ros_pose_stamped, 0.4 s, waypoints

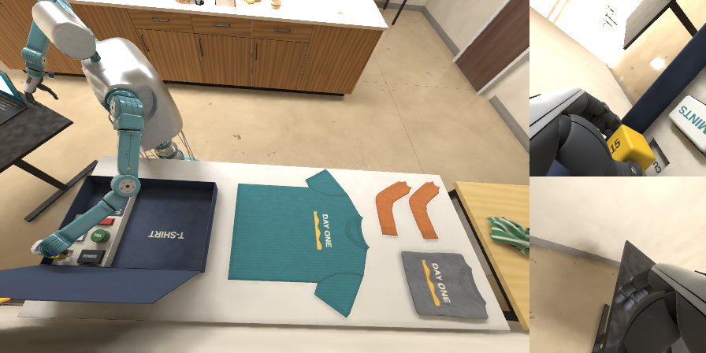R 399 -368 208, 0 0 -100, 98 20 0, 68, tips 15 5 124, 21 88 126, 4 88 126. L 590 453 101, 22 -1 -98, -75 64 -17, 38, tips 15 -19 124, 21 -71 126, 5 -72 125. Base. Camera 23 1054 1049, -34 -36 -87, -80 60 6
right_pose: {position: {x: 0.3993, y: -0.3677, z: 0.2076}, orientation: {x: 0.634, y: 0.773, z: -0.001, w: 0.001}}
right_gripper: {position: 0.0682}
right_thumb: {thumb_x: 0.0153, thumb_y: 0.0050, thumb_z: 0.1242}
right_index: {index_x: 0.0214, index_y: 0.0881, index_z: 0.1257}
right_middle: {middle_x: 0.0037, middle_y: 0.0884, middle_z: 0.1256}
left_pose: {position: {x: 0.5897, y: 0.4526, z: 0.1005}, orientation: {x: -0.423, y: 0.899, z: -0.049, w: 0.098}}
left_gripper: {position: 0.0377}
left_thumb: {thumb_x: 0.0152, thumb_y: -0.0187, thumb_z: 0.1243}
left_index: {index_x: 0.0210, index_y: -0.0712, index_z: 0.1257}
left_middle: {middle_x: 0.0047, middle_y: -0.0717, middle_z: 0.1254}
base: {forward: 0.0000, left: 0.0000, turn_left: 0.000}

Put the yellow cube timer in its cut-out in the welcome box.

right_pose: {position: {x: 0.3991, y: -0.3677, z: 0.2076}, orientation: {x: 0.634, y: 0.773, z: -0.001, w: 0.001}}
left_pose: {position: {x: 0.5913, y: 0.4526, z: 0.0967}, orientation: {x: -0.424, y: 0.899, z: -0.048, w: 0.099}}
left_gripper: {position: 0.0227}
left_thumb: {thumb_x: 0.0163, thumb_y: -0.0323, thumb_z: 0.1221}
left_index: {index_x: 0.0212, index_y: -0.0624, index_z: 0.1241}
left_middle: {middle_x: 0.0049, middle_y: -0.0676, middle_z: 0.1243}
base: {forward: 0.0000, left: 0.0001, turn_left: 0.000}
